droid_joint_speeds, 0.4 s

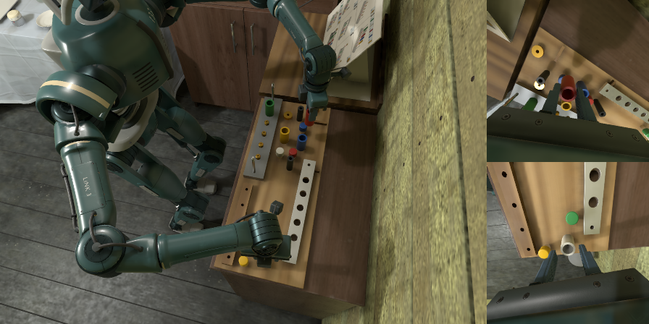R joints 77 59 -85 85 -96 83 -71, 498 -371 88, 0 0 -100, 99 13 0, 42. L joints 88 17 -93 71 -91 85 -107, 544 70 126, 0 0 -100, 33 -94 0, 29. Torso joints 396. Base. Camera 543 -554 917, -18 46 -87, 97 24 -7

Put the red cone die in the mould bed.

[0.00, 0.00, 0.00, 0.00, 0.00, 0.00, 0.00, 0.62, 0.03, 0.17, 0.00, 0.98, -0.05, 0.03, 1.31, 1.00, 0.000, 0.000, 0.000, 0.000]
